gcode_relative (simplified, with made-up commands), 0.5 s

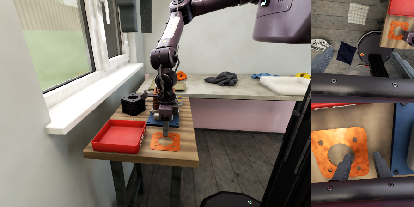R 409 -44 25, 0 0 -100, 0 -100 0, 42. L 434 228 399, 0 0 -100, 0 -100 0, 110. Base. Camera 369 512 383, 14 -91 -40, -99 -14 -2

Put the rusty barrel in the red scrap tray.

T1 G91 G1 X-0.5 Y-0.3 Z73.0 A0.0 B0.0 C0.0 S82.2
T2 G91 G1 X-0.3 Y0.1 Z0.1
